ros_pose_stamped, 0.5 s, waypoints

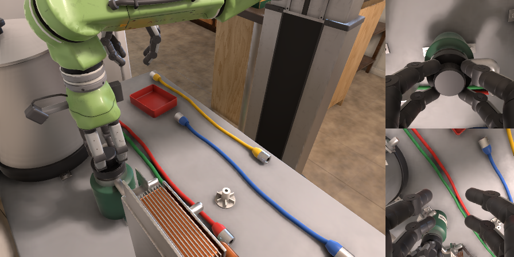R 482 -93 1012, 0 0 -100, -80 60 0, 37, tips 18 -27 147, 18 26 147, -18 26 147, -18 -26 147. L 640 24 912, 0 -1 -100, -19 -98 1, 22, tips 19 20 147, 18 -19 147, -18 -19 147, -18 18 147. Base. Camera 776 389 1275, -53 -55 -65, -72 69 1
right_pose: {position: {x: 0.4821, y: -0.0935, z: 1.0117}, orientation: {x: 0.450, y: -0.893, z: -0.001, w: 0.001}}
right_gripper: {position: 0.0367}
right_thumb: {thumb_x: 0.0184, thumb_y: -0.0268, thumb_z: 0.1466}
right_index: {index_x: 0.0184, index_y: 0.0259, index_z: 0.1467}
right_middle: {middle_x: -0.0184, middle_y: 0.0259, middle_z: 0.1467}
right_ring: {ring_x: -0.0184, ring_y: -0.0259, ring_z: 0.1467}
left_pose: {position: {x: 0.6399, y: 0.0235, z: 0.9120}, orientation: {x: 0.995, y: -0.098, z: 0.000, w: 0.003}}
left_gripper: {position: 0.0223}
left_thumb: {thumb_x: 0.0189, thumb_y: 0.0197, thumb_z: 0.1468}
left_index: {index_x: 0.0184, index_y: -0.0186, index_z: 0.1468}
left_middle: {middle_x: -0.0184, middle_y: -0.0193, middle_z: 0.1468}
left_ring: {ring_x: -0.0184, ring_y: 0.0185, ring_z: 0.1471}
base: {forward: 0.0000, left: 0.0000, turn_left: 0.000}

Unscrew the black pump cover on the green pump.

right_pose: {position: {x: 0.4821, y: -0.0934, z: 1.0117}, orientation: {x: 0.450, y: -0.893, z: -0.001, w: 0.001}}
right_gripper: {position: 0.0371}
right_index: {index_x: 0.0184, index_y: 0.0262, index_z: 0.1467}
right_middle: {middle_x: -0.0184, middle_y: 0.0262, middle_z: 0.1467}
right_ring: {ring_x: -0.0184, ring_y: -0.0262, ring_z: 0.1467}
left_pose: {position: {x: 0.6404, y: 0.0240, z: 0.9123}, orientation: {x: 0.964, y: 0.267, z: -0.001, w: 0.001}}
left_gripper: {position: 0.0028}
left_thumb: {thumb_x: 0.0180, thumb_y: 0.0128, thumb_z: 0.1447}
left_index: {index_x: 0.0184, index_y: -0.0098, index_z: 0.1437}
left_middle: {middle_x: -0.0184, middle_y: -0.0103, middle_z: 0.1439}
left_ring: {ring_x: -0.0184, ring_y: 0.0092, ring_z: 0.1441}
base: {forward: -0.0001, left: 0.0001, turn_left: 0.000}
